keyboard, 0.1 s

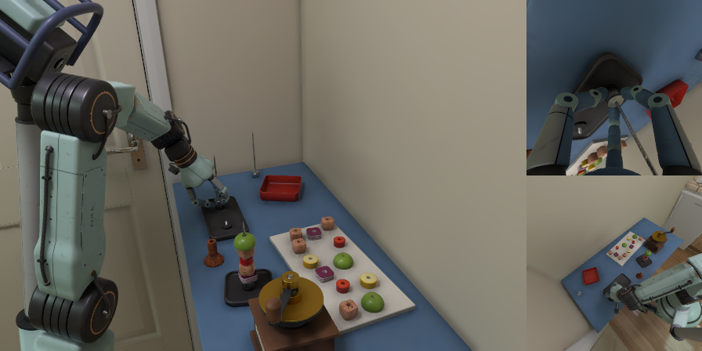R -154 572 1030, 41 89 18, 81 -45 38, 22, tips 0 -19 146, 16 10 146, -16 10 146. Base. Camera 605, -2 44 90, 100 5 0

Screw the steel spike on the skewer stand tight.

> w1 e11 x15
